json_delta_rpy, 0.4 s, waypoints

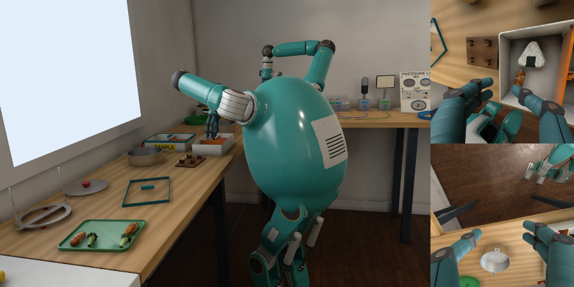R 398 -389 244, 8 3 -100, -34 94 0, 70, tips 0 -44 146, 12 43 147, -12 43 147. L 406 38 101, -17 44 -88, 38 -80 -47, 31, tips 0 24 145, 12 -23 147, -12 -23 146. Base. Camera -839 1177 507, 71 -66 -26, -69 -72 -7

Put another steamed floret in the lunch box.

{"right": {"position": {"x": 0.4, "y": 0.6, "z": -0.6}, "thumb": {"thumb_x": 0.0, "thumb_y": 0.2, "thumb_z": 0.0}, "index": {"index_x": 0.0, "index_y": 0.4, "index_z": 0.0}, "middle": {"middle_x": 0.0, "middle_y": 0.4, "middle_z": 0.0}}, "left": {"position": {"x": 33.4, "y": 106.7, "z": 10.0}, "rotation": {"roll": -0.2, "pitch": -10.7, "yaw": 21.5}, "grip": 0.26, "thumb": {"thumb_x": 0.0, "thumb_y": 1.4, "thumb_z": 0.0}, "index": {"index_x": 0.0, "index_y": -1.6, "index_z": 0.0}, "middle": {"middle_x": 0.0, "middle_y": -1.5, "middle_z": 0.0}}, "base": {"forward": -0.4, "left": -0.1, "turn_left": 0.0}}
